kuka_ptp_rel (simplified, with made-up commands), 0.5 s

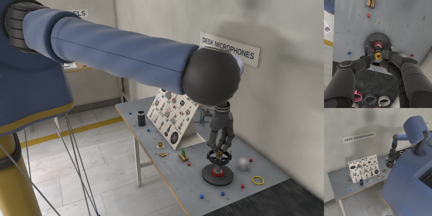R joints 78 70 -95 109 -75 -11 123, 635 -503 155, 3 0 -100, 100 8 3, 12, tips 0 -18 176, 15 16 178, -15 16 178. Torso joints 871. Base. Camera -54 -1106 797, 50 74 -45, 82 -57 -3

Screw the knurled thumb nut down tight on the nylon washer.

PTP_REL {A1 2.51, A2 0.03, A3 -2.91, A4 -1.01, A5 1.14, A6 2.54, A7 -52.08}
GRIP(13.0)
SET_torso({t1 -1.6})
